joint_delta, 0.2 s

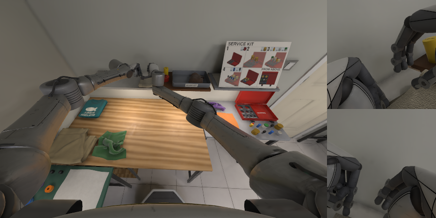R joints 65 3 -52 39 -22 -28 97, 910 113 387, 58 33 -75, 80 -3 60, 24, tips 15 30 135, 25 71 136, 6 71 135, -11 72 131. L joints 71 38 -74 56 75 -20 26, 922 179 360, 26 -32 -91, -91 24 -34, 0, tips 22 -48 87, 19 -50 134, 7 -48 80, -11 -43 72. Torso joints 920. Base. Head 0 48. Camera 138 2 837, 66 0 -75, 0 -100 0

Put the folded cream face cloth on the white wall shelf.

R500496501489491506508501t500500500i500500500m500500500 L500496500493508502490500t500500500i500499500m500500500r500500501 B500500500
